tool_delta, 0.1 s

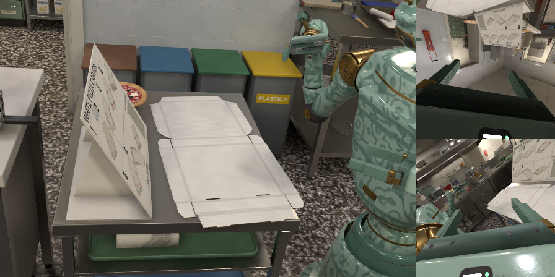R 346 487 1356, -32 7 -94, -89 33 33, 110. L 363 478 781, -82 7 56, -57 -18 -80, 110. Base. Camera 1578, 5 51 86, 99 -10 0

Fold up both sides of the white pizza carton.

R500500500 L500500500 B496483513
